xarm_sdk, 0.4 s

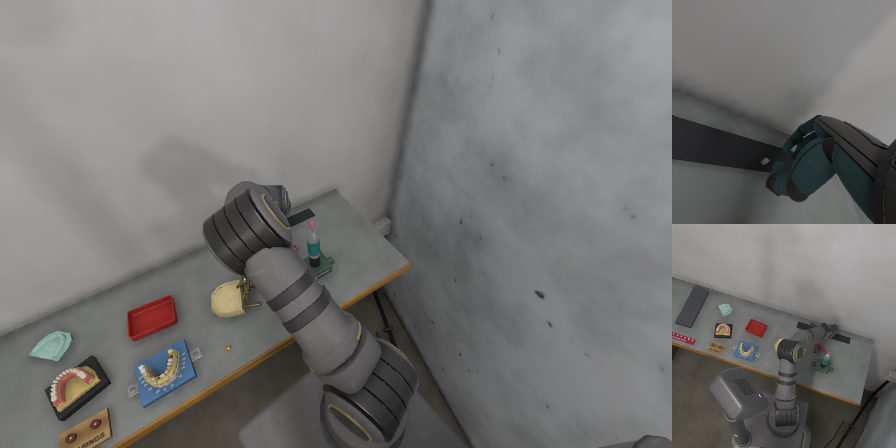R 577 -146 32, 0 0 -100, 81 -58 -1, 8, tips 15 25 90, 15 54 91, 5 37 62. Base. Head -39 48. Camera 2 109 688, 52 -43 -74, -63 -78 0
arm.set_servo_cartesian([576.8, -146.2, 32.0, -179.7, -0.1, 54.4])
arm.set_gripper_position(86)
arm.move_thumb(14.5, 24.7, 90.4)
arm.move_index(14.7, 53.9, 91.2)
arm.move_middle(5.5, 36.8, 61.9)
base.move(0.0, 0.0, 0.0)
head.move(-39.1, 47.6)

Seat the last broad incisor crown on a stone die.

arm.set_servo_cartesian([576.2, -146.7, 25.7, -179.7, -0.1, 53.9])
arm.move_thumb(14.6, 24.7, 90.4)
arm.move_index(14.7, 53.9, 91.1)
arm.move_middle(5.5, 37.0, 61.6)
base.move(-0.1, 0.0, 0.0)
